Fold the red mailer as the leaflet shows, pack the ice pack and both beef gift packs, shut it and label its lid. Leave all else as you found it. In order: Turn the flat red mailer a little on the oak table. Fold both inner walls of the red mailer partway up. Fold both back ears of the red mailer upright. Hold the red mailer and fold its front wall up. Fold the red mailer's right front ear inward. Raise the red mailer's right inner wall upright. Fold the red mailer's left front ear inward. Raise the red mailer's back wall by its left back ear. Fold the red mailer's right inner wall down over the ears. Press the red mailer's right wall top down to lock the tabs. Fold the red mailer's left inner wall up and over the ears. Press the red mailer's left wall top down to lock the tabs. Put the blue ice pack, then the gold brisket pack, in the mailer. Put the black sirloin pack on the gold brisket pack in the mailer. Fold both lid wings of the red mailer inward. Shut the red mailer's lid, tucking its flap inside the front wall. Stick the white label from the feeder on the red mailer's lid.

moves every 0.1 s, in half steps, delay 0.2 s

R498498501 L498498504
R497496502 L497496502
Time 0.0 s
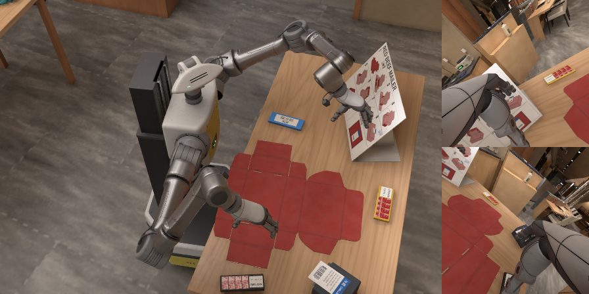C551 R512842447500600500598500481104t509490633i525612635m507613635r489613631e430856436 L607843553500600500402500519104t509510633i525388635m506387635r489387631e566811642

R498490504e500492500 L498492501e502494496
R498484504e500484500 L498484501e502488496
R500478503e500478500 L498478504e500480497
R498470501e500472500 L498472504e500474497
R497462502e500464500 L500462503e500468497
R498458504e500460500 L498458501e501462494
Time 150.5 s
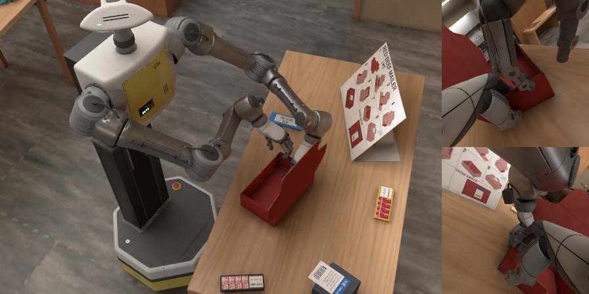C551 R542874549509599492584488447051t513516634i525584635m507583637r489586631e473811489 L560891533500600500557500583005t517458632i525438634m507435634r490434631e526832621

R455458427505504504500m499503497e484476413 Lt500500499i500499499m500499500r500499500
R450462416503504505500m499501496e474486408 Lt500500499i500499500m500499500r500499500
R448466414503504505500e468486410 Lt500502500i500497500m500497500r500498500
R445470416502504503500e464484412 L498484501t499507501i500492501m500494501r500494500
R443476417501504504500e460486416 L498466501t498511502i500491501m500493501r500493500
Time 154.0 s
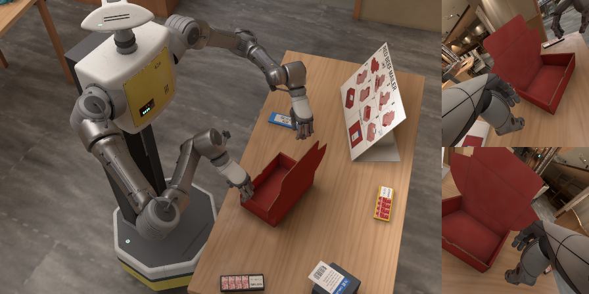C551 R502858493501600500577500436052t513517634i525584635m506585636r489586631e442798430 L559858556495600494466504594032t515473634i525426635m507425635r489425631e510828656

Li500499501
Lt499506501i501492502m500496501r500502500
Lt497518503i501483503m500485503r499517490
Lt495528501i501471501m500473502r500528471
Lt496528498i500473498m500471500r501527452
Lt497519497i500482497m500478498r502511457
Lr501501474
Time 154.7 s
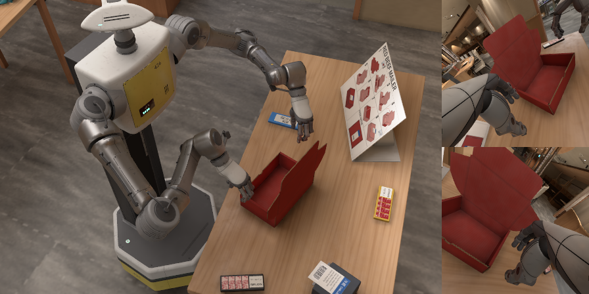C551 R502858492501600500577500436052t513517634i525584635m506585636r489586631e442798430 L559858556495600494466504594068t511492637i526405638m507409638r487444617e510828656

Lr500500490
Lt500501500r500501496
Ri500501500
Rt499496501i500506501m500502500r500497499
Rt498488501i501516502m500510501r499481491
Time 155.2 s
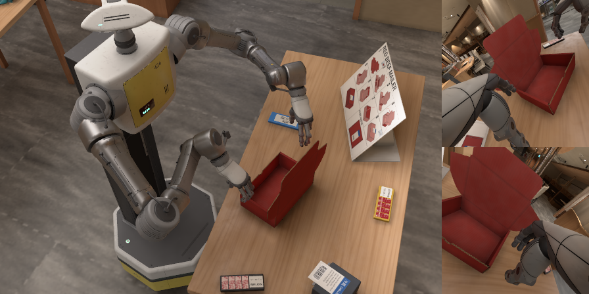C551 R502858492501600500577500436052t513517634i525584635m506585636r489586631e442798430 L559858556495600493466504594104t509510633i526388635m507388636r489457572e510828656

Rt497479500i501519501m501520501r499464473
Rt497479498i500517499m501523499r500465454
Ri500511498m500517499r499481456
Ri500507498r501494474
hold
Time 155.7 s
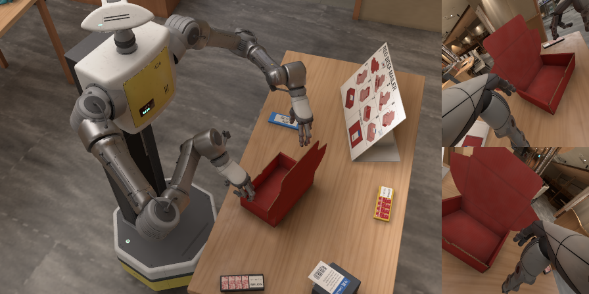C551 R502858492501600500577500436093t510496635i526606637m507605637r488548601e442798430 L559858556495600494466504594104t509510633i526388635m507388636r489457572e510828656

Rt500499500r501500494
R489498488
R467498454499502498500m500500499e457488467
R447498422499504498500e424476446
R438498409499504498500e405470440
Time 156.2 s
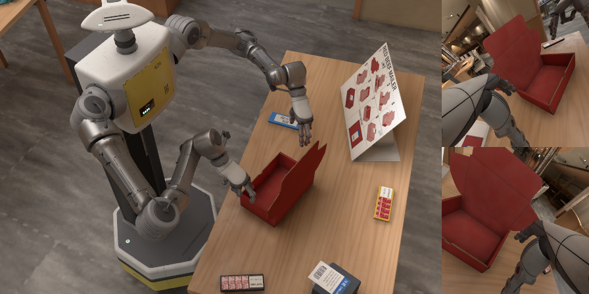C551 R501858491501600500577500436104t509490633i525611635m506613636r489543572e441797429 L559858556495600493466504594104t509510633i526388635m507388636r489457572e510828656

R438498409499504498500e400470446 L494496499500500500500
R438498409e395466452
R439498411499502498500e389462459
R442498411498504497500e390460466
R440498410e389458476
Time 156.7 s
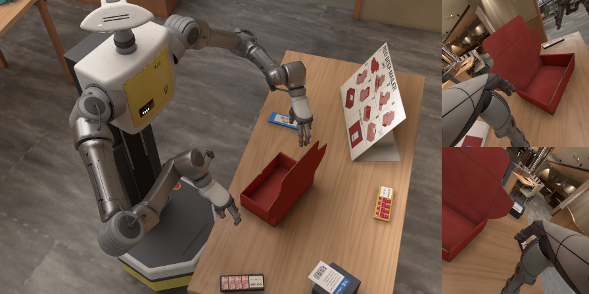C551 R486858468502600499575498433104t509490633i525611635m506613635r489544571e416790415 L559858556495600493466504594104t509510633i526388635m507388636r489457572e509828656

R439498411499504498500e390454483
R439496411499504498500e394452492
R439498411499504498500e398448499
R439498411499504498500e403446505
R440498410498504497500e412450511
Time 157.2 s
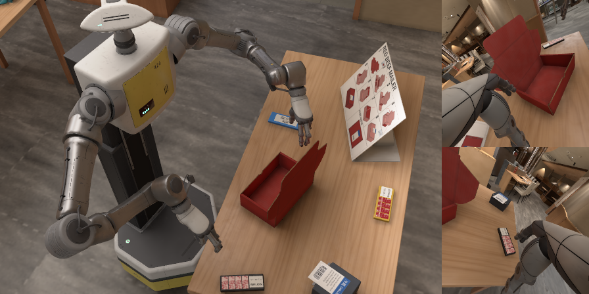C551 R470857444504600498573496431104t509490633i525611635m507613635r489544571e385778409 L559858556495600493466504594104t509510633i526388635m507388636r489457572e510828656

R442496411
R440496413499502498500
R440498413499504498500
R440498413498504497500
R439498411498504497500
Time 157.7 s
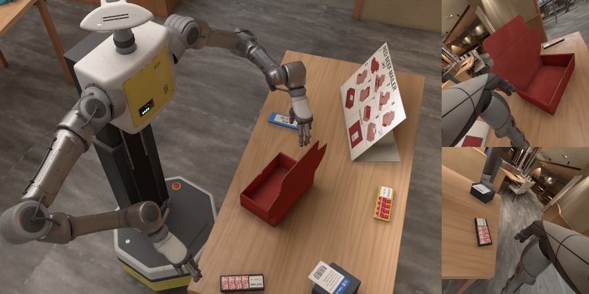C551 R454857419506600497571494429104t509490633i525611635m507613635r489544571e361764412 L559858556495600493466504594104t509510633i526388635m507388636r489457572e509828656

R440496410499504498500
R447496422499504498500
R470498458
hold
hold
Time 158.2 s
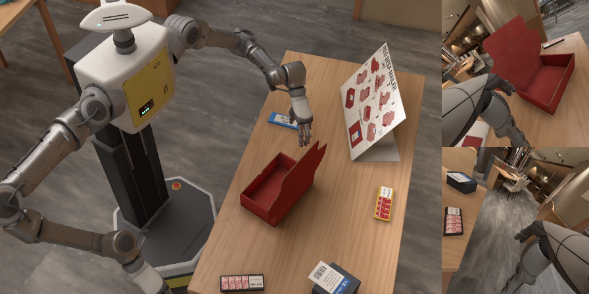C551 R439857396507600496568492427104t509490633i525611635m507613635r489544571e347755418 L559857556495600493466504594104t509510633i526388635m507388636r489457572e510828656

hold
hold
hold
R501498504
hold
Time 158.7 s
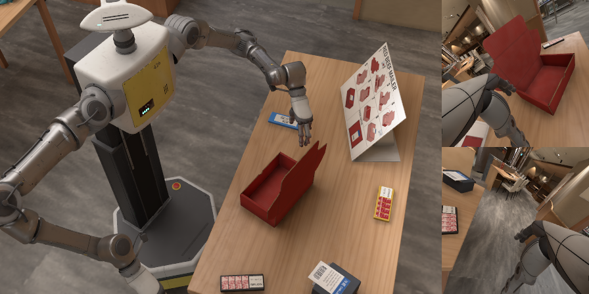C551 R438857394507600495568491427104t509490633i525611635m506613635r489544571e347755419 L559858556495600493466504594104t509510633i526388635m507388636r489457572e510828656

hold
R500498503
B503501504
B510503515
B520506529
B530508542
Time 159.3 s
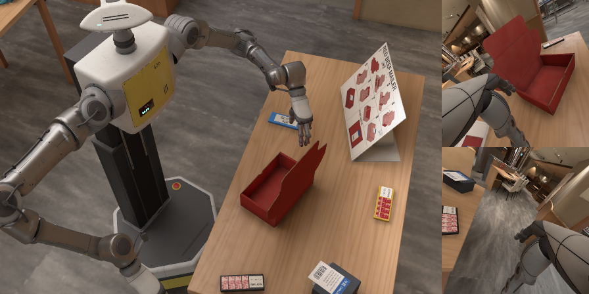C551 R439857394508600495568491427104t509490633i525611635m506613635r489544571e348755418 L559857556495600493466504594104t509510633i526388635m507388636r489457572e510828656

B538511554
B545514564
B549516570
B550516572
B549516572
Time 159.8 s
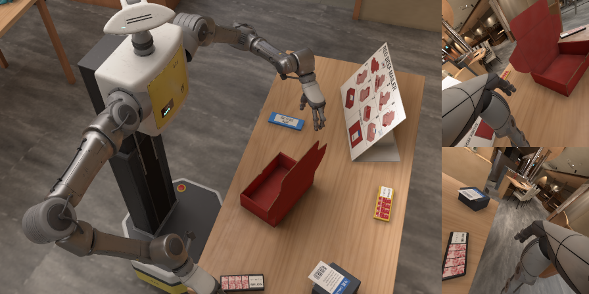C551 R485857397508600497579491440104t509490633i525611635m506613635r489544571e391755405 L575857577496600493450504587104t509510633i526388635m507388636r489457572e510828667

L495498503 B547516569
R495496503 B544514563
B537511554
B529509542
L493494500500500500500 B520506529
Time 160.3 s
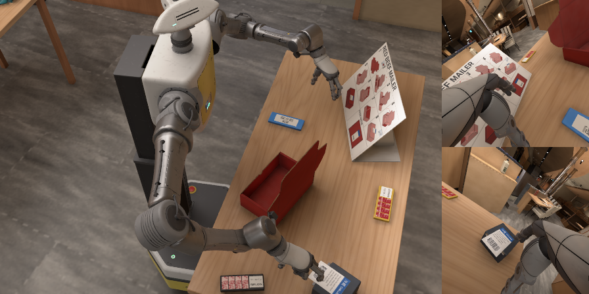C551 R552857418509600499592492463104t509490633i525611635m506613635r489544571e459755401 L593858615498600492430504571104t509510633i526388635m507388636r489457572e506828685

L493494500 B510503514
hold
hold
hold
hold
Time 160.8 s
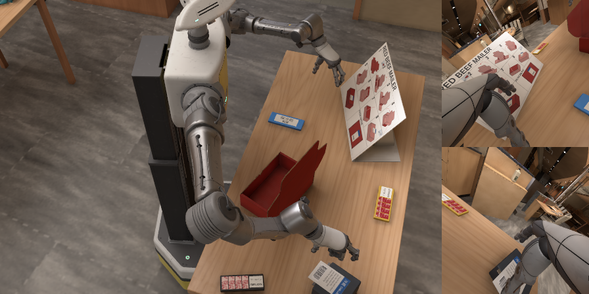C551 R574856429509600499595492471104t509490633i525611635m506613635r489544571e483754404 L597858629498600491423504564104t509510633i526388635m507388636r489457572e503828691

hold
hold
hold
hold
hold
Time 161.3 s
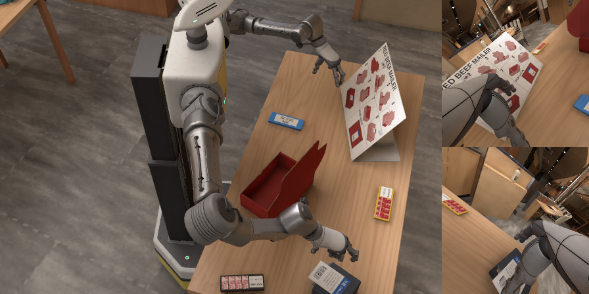C551 R574857429509600500595492471104t509490633i525611635m506613635r489544571e483755404 L597858629498600491423504564104t509510633i526388635m507388636r489457572e504828690

R529508533t500502501i500501500m500498501
R562516566500502503500t501506501i500498500m500495501
R574520580i500494500m500494500
R573518581500502503500t501507500i500495500
R569516579500502503500t501506500i500496500m500496500e599546525
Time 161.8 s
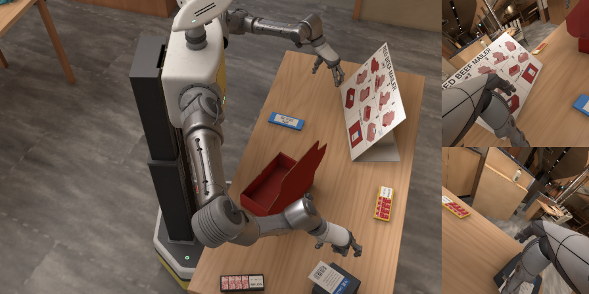C551 R580858435508600500595492471102t509492634i525610636m506610636r489544571e491760404 L596857629498600492423504564104t509510633i526388635m507388636r489457572e504828690

R567516577500502503500t500500499i500501500m500499500
R570516578t499503501i500494501m500493500r500500499
R570518578498502501500t500499500i500499500m500499500r500499500
R570518578500502503500t500501500i500501500m500499500r500500501
R571518579501502502500t500513500i500496500m500495500r500500498e588534558
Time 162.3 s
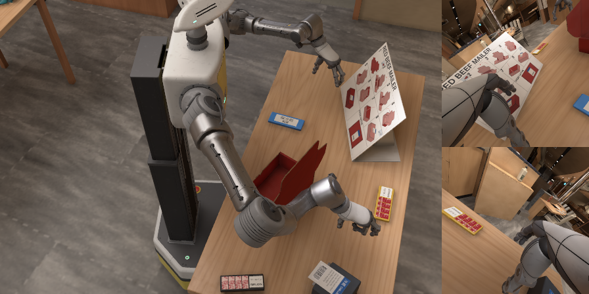C551 R600864456505600500595495469089t510499635i525604636m506604635r489544571e515773411 L597858629498600492423504564104t509510633i526388635m507388636r489457572e504828691

R570518578501502502500t501527499i499488501m500487499r500500497e585532564
R569516576498502501500t501531498i499484501m500485499r500500497e582530569
R569518576498502501500t498487498i501505499m500506500r500500502
R569518576500502500500t497478499i501508498m500509500
R569518576501502502500t496478499i501510498m500510500
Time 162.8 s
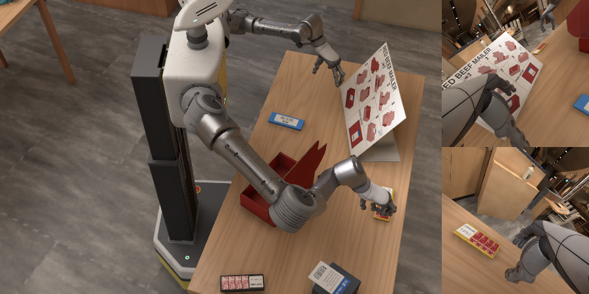C551 R620870477502600500594498467051t514524635i525591637m506591635r489543569e539782427 L597858629498600492423504564104t509510633i526388635m507388636r489457572e504828690

R564516569e558526581
R539508544500502500500i500502500e537512555
hold
R498498497
hold
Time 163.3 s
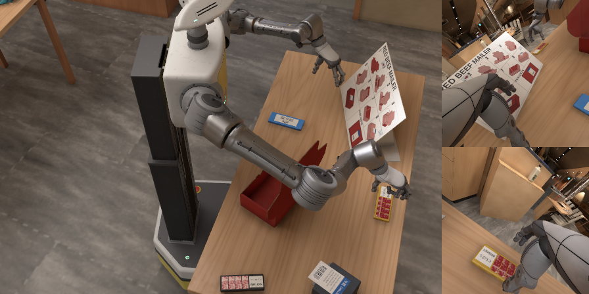C551 R637875496499600500594501465084t510501634i526602635m506601635r489543571e554789446 L597858629498600491423504564104t509510633i526388635m507388636r489457572e504828690

R498504497
R497536500500498500500
R494566499500496500500
R494570499
R496558498e501536522
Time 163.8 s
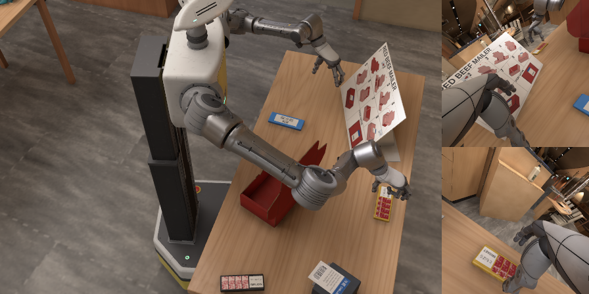C551 R637878496500600500594500466085t510500634i526602635m506601635r489543571e554791447 L597858629498600491423504564104t509510633i526388635m507388636r489457572e503828690

R496544498
R497530500
R497514500
R497504500
hold
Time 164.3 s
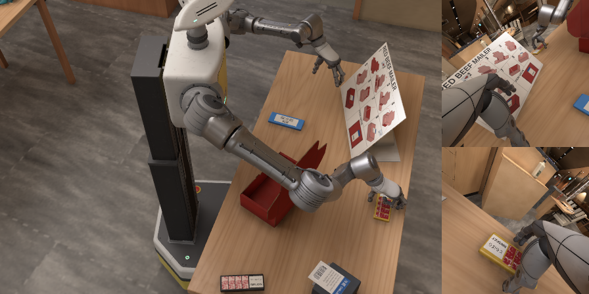C551 R636893496499600500594500467085t510500634i526602635m506601635r489543571e553800451 L597858629498600491423504564104t509510633i526388635m507388636r489457572e504828691

Rt500503500i500497500m501498500
Rt501506500i500494500m500494500
Rt501509500i500491500m500491500
Rt502510500i500490500m500488500
Rt502511500i500489500m500488500
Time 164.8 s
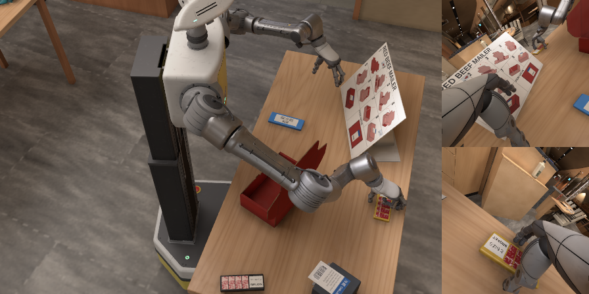C551 R636893496500600500594500467080t511503634i526599635m507600635r489543571e553801451 L597858629498600491423504564104t509510633i526388635m507388636r489457572e504828691

Rt502511500i500489500m500488500
Rt502510500i500488500m500489500
Rt500499500i500499500m500501500
Rt500506500i499500500m500499500r500500499
Rt501512499i499498500m500497499r500500497
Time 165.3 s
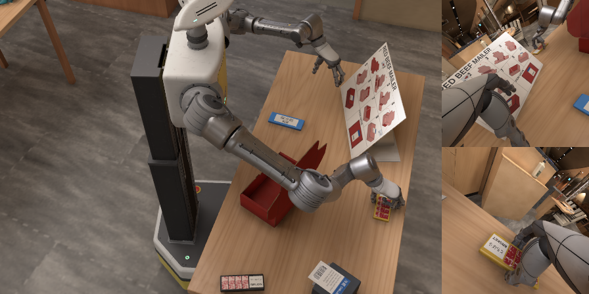C551 R636893496500600500594500467054t513515634i526585635m507585635r489543571e553801451 L597858629498600491423504564104t509510633i526388635m507388636r489457572e504828691

Rt501516498i499495500m500494499
Rt501514498r500500497
Rt501515498i500492499m500492498r500500497
Rt501515498r500500497
Rt501515498r500500497
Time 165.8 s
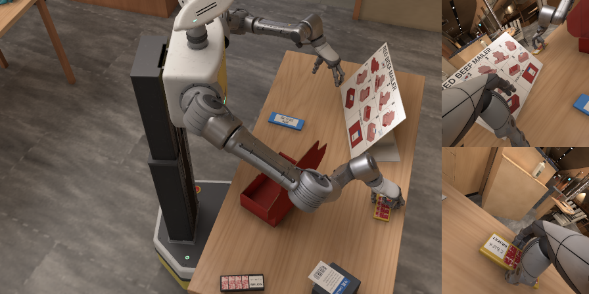C551 R636893496500600500594500467053t513516634i525586636m507586635r489543568e553801451 L597858629498600491423504564104t509510633i526388635m507388636r489457572e504828691

Rt501515498r500501497
Rt501515498r500501497
R499494498t501515498r500501497
R499468498t501515498r500501498
R499436498t501515498
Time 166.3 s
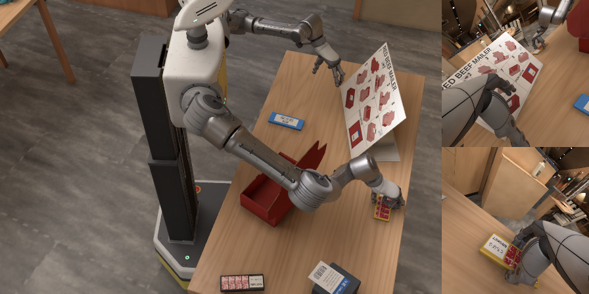C551 R636893496500600500594500467053t513516634i526586635m507586635r489544563e553801451 L597858629498600491423504564104t509510633i526388635m507388636r489457572e504828691

R493420493t501515498r500502499e503448473
R485422486t501515498e497448468
R472438471500498500500t501515498e485456459
R457452454499498498500t501515498e469464446
R442466436t501515498e453470435
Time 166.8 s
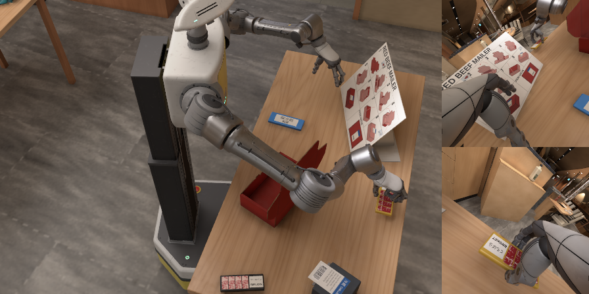C551 R635879494500600500594500467053t513516634i526585635m507586635r489546560e552791445 L597858629498600491423504564104t509510633i526388635m507388636r489457572e504828691

R431474424500498497500t501515498e442468429
R424478421t501515498
R423478420500498497500t501515498
R423478420t501515498m499492499
R425478419499500498500t501515498
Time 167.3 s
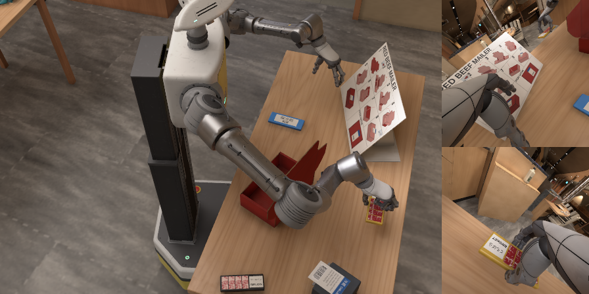C551 R620869478503600500595497468053t513516634i526585635m507586635r489547560e538782426 L597858629498600491423504564104t509510633i526388635m507388636r489457572e504828691

R426478420t501515498e420462449
R424478421500498497500t501515498e420458457
R424476421t501515498e415454460
R424478421t501515498e413454464
R424478421499498498500t501515498e411452472
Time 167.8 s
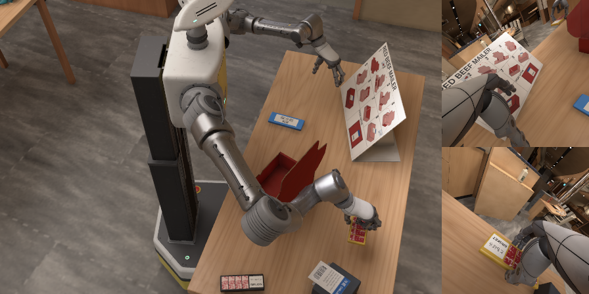C551 R600863456506600499595494469053t513516634i526585635m506586635r489547560e515772411 L597858629498600491423504564104t509510633i526388635m507388636r489457572e504828690

R425476423500498497500t501515498
R425476423500500497500t501515498
R432478428t501515498
R457486457t501515498
R485494486500498500500t501515498
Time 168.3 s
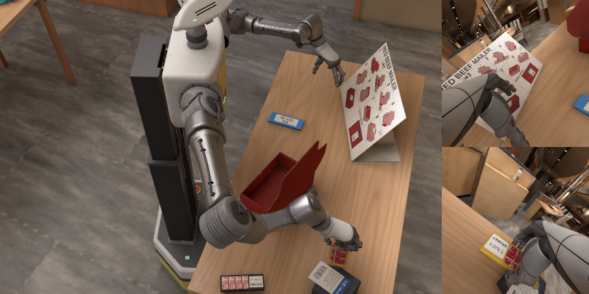C551 R579858435508600499595492470053t513516634i526585635m506585635r489547560e490759404 L597858629498600491423504564104t509510633i526388635m507388636r489457572e504827690

Rt501515498
Rt501515498
R497498502t501515498m500492498
R496498501t501515498
Rt501515498 B498501497
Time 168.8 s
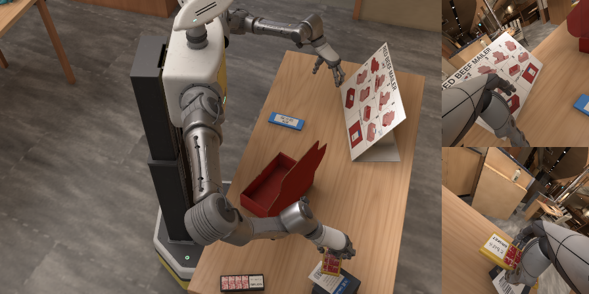C551 R575856429508600499595492471053t513516634i526585635m506585635r489547560e484755403 L597858629498600492423504564104t509510633i526388635m507388636r489457572e504827690

Rt501515498 B492505488
Rt501515498 B483510475
Rt501515498 B475515462
Rt501515498 B467520450
Rt501515498i499492499 B461525441
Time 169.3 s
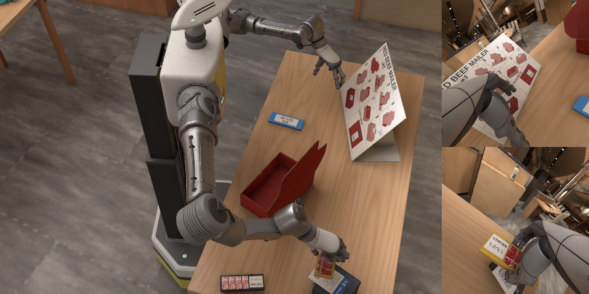C551 R567857427508600499594492468053t513516634i526585635m507585635r489547560e474755405 L597858625498600492426504567104t509510633i526388635m507388636r489457572e505827691

Rt501515498 B456529433
Rt501515498 B453531428
Rt501515498 B451532425
Rt501515498 B452531425
Rt501515498 B453530427
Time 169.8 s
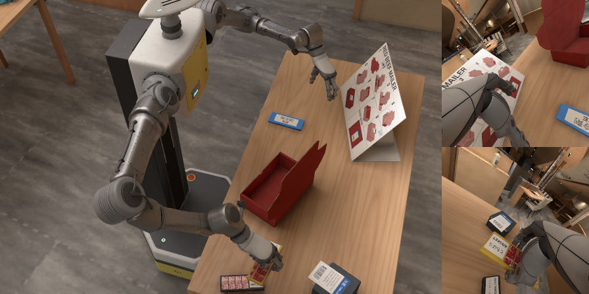C551 R513856423508600497584492447053t513516634i526585635m507585635r489547560e419755423 L588857610496600492443504582104t509510633i526388635m507388636r489457572e515827694

Rt501515498 B456529431
Rt501515498 B461526439
Rt501515498 B467521449
Rt501515498 B474516460
Rt501515498 B482511473
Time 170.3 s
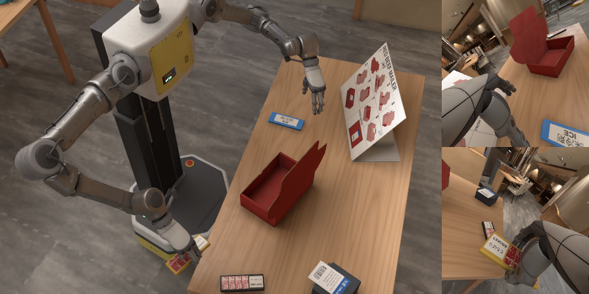C551 R454856434507600495568491427053t513516634i526585635m507585635r489547560e363755458 L575857594494600494467504594104t509510633i526388635m507388636r489457572e527827694

Rt501515498 B491505486
Rt501515498
Rt501515498
Rt501515498
Rt501515498
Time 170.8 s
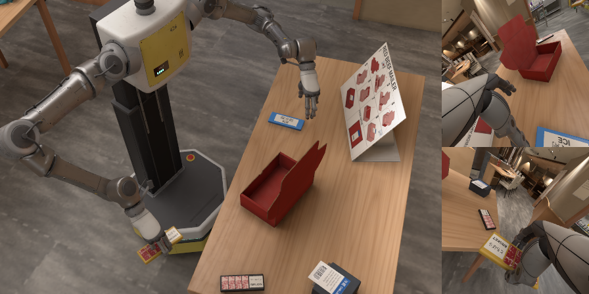C551 R435856441507600494561491421053t513516634i526585635m507585635r489547560e347755472 L570858590494600494475504597104t509510633i526388635m507388636r489457572e530827693

Rt501515498
Rt501515498
Rt501515498
Rt501515498
Rt501515498
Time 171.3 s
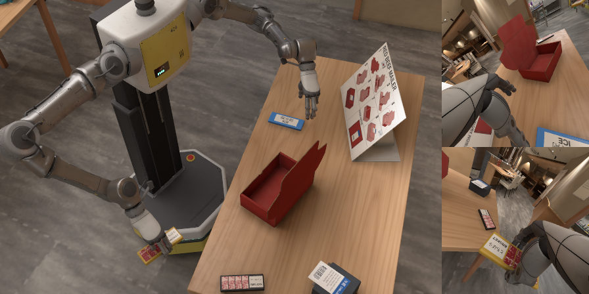C551 R435856440506600494561492421053t513516634i526585635m507585635r489547560e347755472 L570857590494600494475504597104t509510633i526388635m507388636r489457572e530827694

Rt501515498 Lt500498501i500501501
Rt501515498 L491506509499510498500t501495501i500507501m500504500
Rt501515498 L481518518500524497500m500507500
Rt501515498 L476528525502532496500t501493500i500505500m500510500
Rt501515498 L473530527502534496500t501494500i500504500m500504500
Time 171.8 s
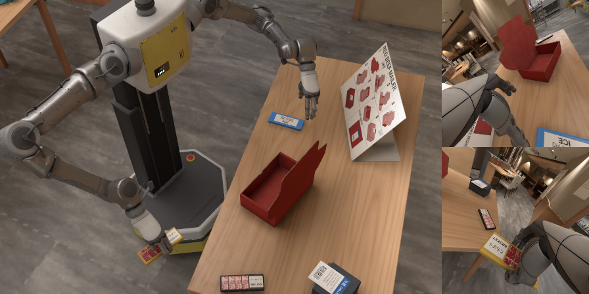C551 R435856440506600495561492421053t513516634i526585635m507585635r489547560e347755472 L569858590494600494478504597103t509508634i526390635m507389636r489457572e530827694

Rt501515498 L471530525502534496500t500498501i500499500m500499500
Rt501515498 L473530524502536496500t499498501i500503501m500503500r500499499
Rt501515498 L473530524502536496500t499506499i500501500m500502500r500499500
Rt501515498 L474528526502534496500t500501499i500502500
Rt501515498 L473528527502534496500t500501498
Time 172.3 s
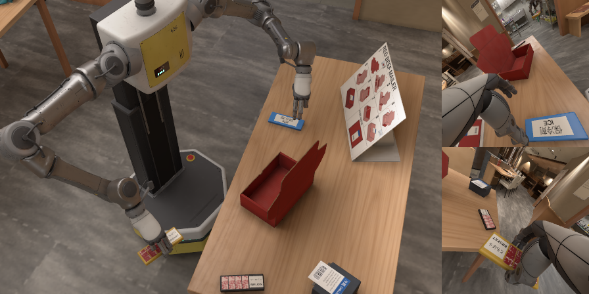C551 R435856440506600494561492421053t513516634i526585635m507585635r489547560e347755472 L562867596497600498510503599090t510501635i526396636m507396636r489457571e530822700

Rt501515498 L471530525500536497500t500499499r500501500
Rt501515498 L480520520502526499500t500498499
Rt501515498 L491508509t500493501i500503500m500504500r500500499
Rt501515498 L498500501500502500500t500482501i499508500m500510499r500500497
Rt501515498 Lt500499500i500499500m500500499r500500501
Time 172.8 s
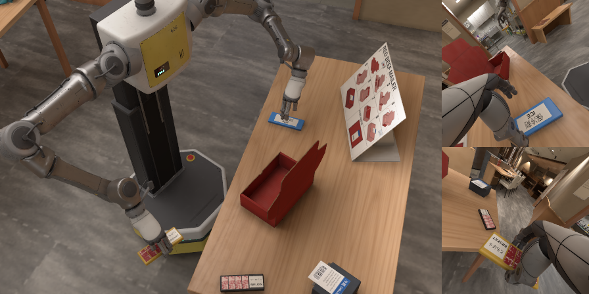C551 R435856440506600494561492421053t513516634i526585635m507585635r489547560e347755472 L556874602500600500540500592088t510502634i526398636m507398636r489457571e530819703

Rt501515498 Lt499505499m500496500r500500501
Rt501515498 L497522502
Rt501515498 L497558502i500499499m500498500
Rt501515498 L497572502e480540482
Rt501515498 L497564502
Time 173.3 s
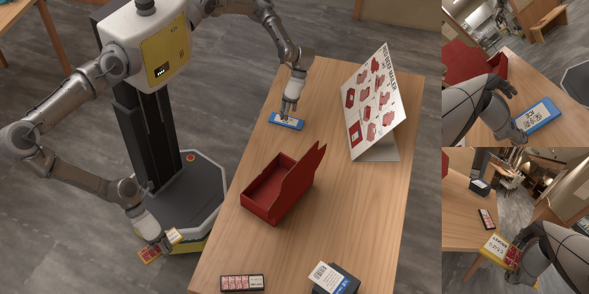C551 R436856440506600494561492421053t513516634i526585635m507585635r489547560e347755472 L556876602500600500541500591084t511499634i526398636m507399635r489457571e530820702

Rt501515498 L497548502
Rt501515498 L498536501
Rt501515498 L498522501
Rt501515498
Rt501515498 L500500503
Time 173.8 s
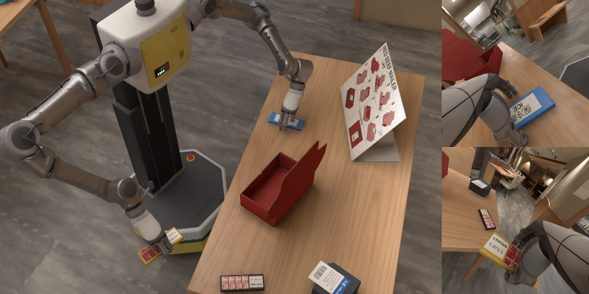C551 R436856440506600494561492421053t513516634i526585635m507585635r489547560e347755472 L555892602500600500540500591085t510499634i526398635m507398635r489457571e526827699

Rt501515498 Lt500498500i500503500m500503500
Rt501515498 Lt501495500i500507500m500506500
Rt501515498 Lt501492500i500510500m500509500
Rt501515498 Lt502490500i500511500m500511500
Rt501515498 Lt502489500i500510500m500511500
Rt501515498 Lt502489500i500510500m500511500
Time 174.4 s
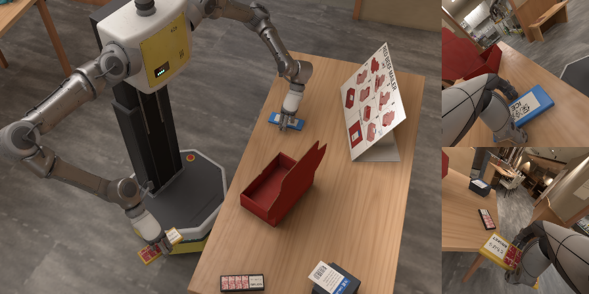C551 R435856440506600494561492421053t513516634i526585635m507585635r489547560e347755472 L555893602500600500540500591074t511495634i525405635m507404635r489457571e526828699

Rt501515498 Lt502489500i500510500m500511500
Rt501515498 Lt500501500i500500501m500504500
Rt501515498 Lt500495500i500501500m500500499r500500499
Rt501515498 Lt501488499i499503499m500502499r500500497
Rt501515498 Lt501484498i499505499m500504499r500500497
Rt501515498 Lt501486498i499506499m499506499r500500497
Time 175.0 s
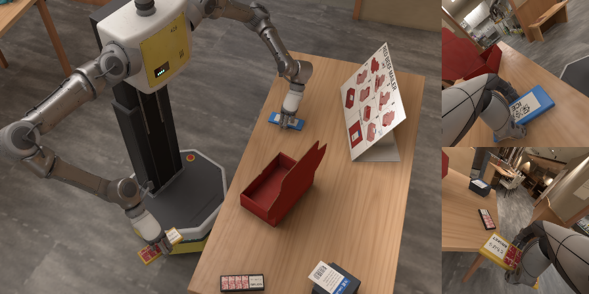C551 R435856440506600494561492421053t513516634i526585635m507585635r489547560e347755472 L555893602500600500540500591056t512488634i526416636m507416635r489456571e526828699

Rt501515498 Lt501485498i500509499m499508499r500500497
Rt501515498 Lt501485498r500500497
Rt501515498 Lt501485498r500500497
Rt501515498 Lt501485498i499508499r500499497
Rt501515498 Lt501485498r500499497
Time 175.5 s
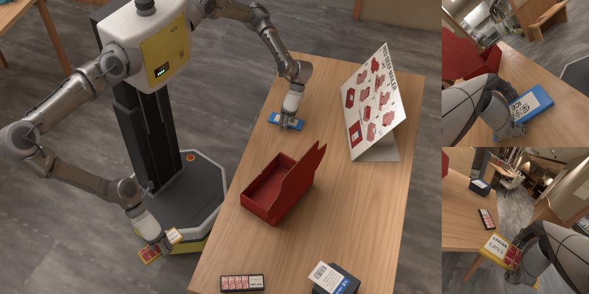C551 R435856440506600494561492421053t513516634i526585635m507585635r489547560e347755472 L555893602500600500540500591053t513485634i526416635m507416635r489456566e526828699

Rt501515498 Lt501485498r500499497
Rt501515498 Lt501485498r500499498
Rt501515498 L502500503t501485498r500499499
Rt501515498 Lt501485498r500498499
Rt501515498 Lt501485498
